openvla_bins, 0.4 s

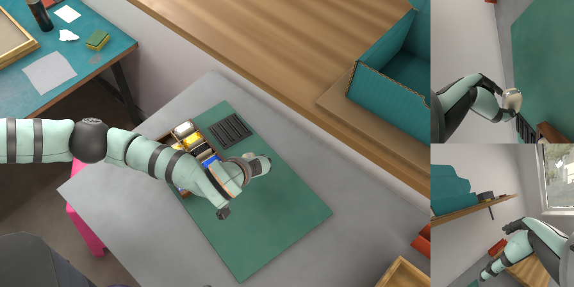R 36 184 433, 41 -43 80, 91 21 -35, 81, tips 13 -10 103, 18 89 104, 3 90 105. L 84 43 908, -11 -13 99, -97 22 -8, 18, tips 13 -17 105, 13 -60 106, 5 -36 58. Base. Camera 863, -6 -56 -83

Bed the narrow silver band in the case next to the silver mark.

128 128 128 128 128 128 255 128 128 128 128 128 128 128 128 128 90 109 128 130 154 166 11 128 128 128 128 128 128 128 128 128 128 128 128
